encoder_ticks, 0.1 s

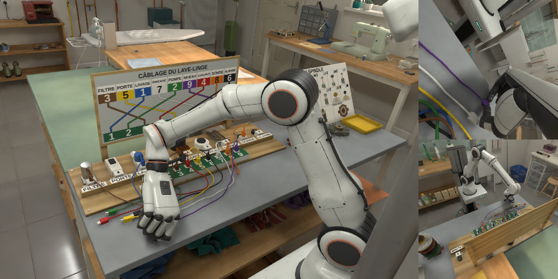R joints -27 28 100 6 92 154, 444 335 7, 10 42 -90, -99 -1 -12, 2, tips 25 46 154, 26 78 157, 9 61 97, -14 57 86, -30 57 78. Torso joints 401. Base. Camera -167 578 727, 70 -50 -51, -55 -83 6
1744,2362,3184,2112,3090,3804,2,25,46,154,26,78,157,9,61,97,-14,57,86,-30,57,78,401,0,0,2048

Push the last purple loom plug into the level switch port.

1736,2374,3147,2028,3177,3715,0,25,53,152,27,72,154,9,61,93,-14,58,82,-30,58,75,401,0,0,2048
